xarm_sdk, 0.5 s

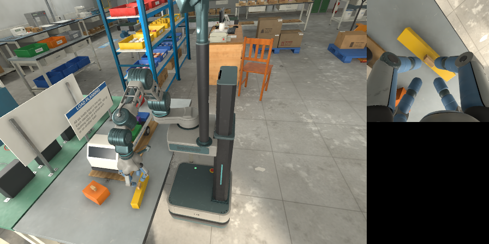R 224 450 112, 0 1 -100, -10 100 1, 39, tips 0 -29 157, 30 0 157, 0 29 157, -29 0 157. Base. Camera -180 913 848, 23 -76 -61, -97 -23 -8
arm.set_servo_cartesian([224.3, 449.8, 112.2, 179.5, -0.2, -174.3])
arm.set_gripper_position(206)
arm.move_thumb(0.0, -29.0, 157.5)
arm.move_index(29.5, 0.0, 157.4)
arm.move_middle(0.0, 28.9, 157.0)
arm.move_ring(-29.4, 0.0, 157.4)
base.move(0.0, 0.0, 0.0)

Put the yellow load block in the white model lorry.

arm.set_servo_cartesian([220.4, 451.3, 93.2, 179.7, 0.3, -173.8])
arm.set_gripper_position(208)
arm.move_thumb(0.0, -29.2, 157.0)
arm.move_index(29.0, 0.0, 156.8)
arm.move_middle(0.0, 29.5, 156.7)
arm.move_ring(-29.6, 0.0, 157.5)
base.move(0.1, 0.0, 0.0)
